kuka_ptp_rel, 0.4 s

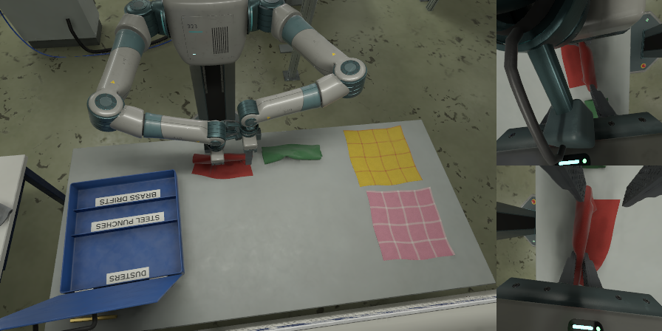R joints 92 16 -107 104 96 -74 -5, 505 -8 923, -14 -1 -99, 99 1 -14, 16. L joints 98 31 -105 118 87 -77 -3, 527 113 979, 6 1 -100, -100 -1 -6, 53. Torso joints 755. Base. Camera 1105 12 2045, -45 8 -89, 11 99 4

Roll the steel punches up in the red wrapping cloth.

R: PTP_REL {A1 -3.69, A2 -2.11, A3 2.15, A4 -12.90, A5 12.75, A6 -8.24, A7 -11.74}
R: GRIP(8.1)
L: PTP_REL {A1 -0.09, A2 -0.76, A3 -2.17, A4 8.91, A5 -15.13, A6 -2.36, A7 12.30}
SET_torso({t1 0.8})
